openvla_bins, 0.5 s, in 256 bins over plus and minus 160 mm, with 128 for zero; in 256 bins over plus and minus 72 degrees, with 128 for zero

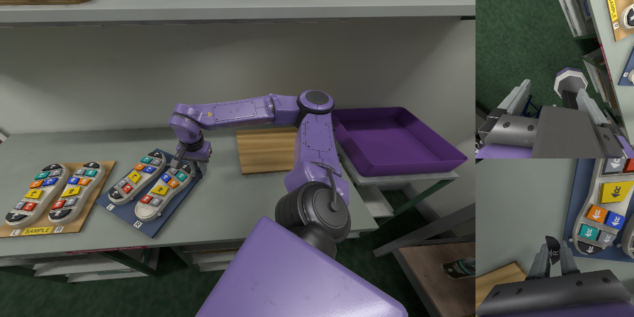R -133 39 613, 0 66 75, -99 -12 10, 23. L -546 259 151, 0 67 75, 59 -60 54, 94. Base. Head -54 48. Camera 1416, 0 -67 -75

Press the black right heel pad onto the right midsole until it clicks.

70 162 98 129 85 80 0 128 128 128 128 128 128 255 128 128 128 128 128
